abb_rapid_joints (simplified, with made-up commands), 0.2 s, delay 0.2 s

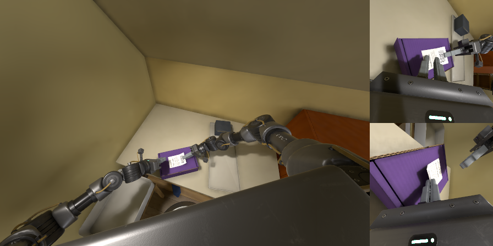R joints 54 28 -123 68 10 31 -40, 446 -95 95, -2 87 -50, 1 50 87, 0. L joints 20 31 -63 101 -18 -26 77, 443 42 153, 42 -66 -62, -43 -75 50, 13. Torso joints 946. Base. Camera 124 -18 875, 61 -15 -78, -24 -97 0
T_ROB_R: MoveAbsJ [53.7,28.2,-123.0,67.8,9.7,31.5,-40.1], v10, fine, tool0;
T_ROB_R: g_MoveTo 0.1;
T_ROB_L: MoveAbsJ [20.2,31.5,-62.6,100.6,-17.9,-26.1,76.7], v10, fine, tool0;
T_ROB_L: g_MoveTo 13.0;
Set_torso [945.6];
Set_base [0.0,0.0,0.0];

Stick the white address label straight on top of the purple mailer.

T_ROB_R: MoveAbsJ [53.5,28.1,-123.0,67.6,9.7,31.4,-40.1], v10, fine, tool0;
T_ROB_R: g_MoveTo 0.5;
T_ROB_L: MoveAbsJ [19.9,24.8,-65.7,91.6,-13.1,-24.1,72.2], v200, fine, tool0;
